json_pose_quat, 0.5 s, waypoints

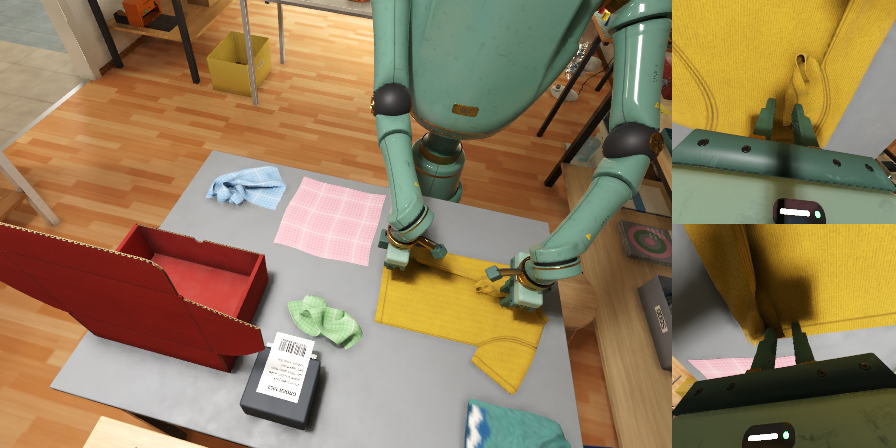R 438 -87 24, -15 -1 -99, 99 0 -15, 22. L 467 186 28, -15 -1 -99, -99 1 15, 24. Base. Camera 959 -156 784, -61 -9 -79, -23 97 6
{"right": {"position": [0.438, -0.087, 0.024], "rotation": [0.051, -0.706, -0.704, 0.056], "gripper": 0.022}, "left": {"position": [0.467, 0.186, 0.028], "rotation": [0.055, 0.702, -0.708, -0.051], "gripper": 0.024}, "base": [0.000, 0.000, 0.000]}

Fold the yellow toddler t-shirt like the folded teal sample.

{"right": {"position": [0.455, -0.087, 0.028], "rotation": [-0.003, -0.708, -0.706, 0.001], "gripper": 0.026}, "left": {"position": [0.490, 0.187, 0.034], "rotation": [0.000, 0.704, -0.710, 0.001], "gripper": 0.027}, "base": [0.000, 0.000, 0.001]}
